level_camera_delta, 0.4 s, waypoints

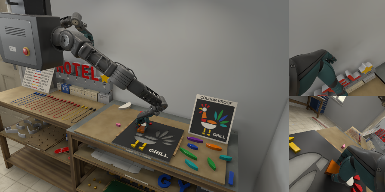R 31 696 1111, -1 100 -1, -97 0 25, 20, tips 14 23 124, 14 70 125, 7 45 63, -10 43 56. L -442 256 1621, 0 100 0, -41 0 -91, 96, tips 15 12 123, 21 -106 124, 4 -106 125, -13 -107 122. Base. Camera 737, 3 38 92, 100 -7 0

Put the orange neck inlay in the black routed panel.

R500502499500501500486t501500500i500499500m500500500r500500500 L500500500 B500500500
